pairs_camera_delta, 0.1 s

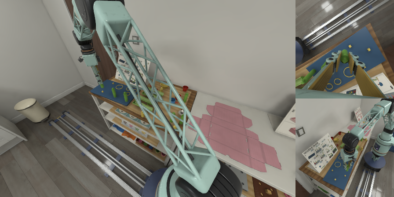R -429 -161 888, 2 74 68, -36 -63 69, 27. Base. Head -20 43. Camera 666, 0 -73 -68

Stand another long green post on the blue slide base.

position x=-31 y=+15 z=+16 rotation rx=+0.3 ry=-0.7 rz=+0.7 grip=-6 | base forward=+0 left=+0 turn_left=+0.0
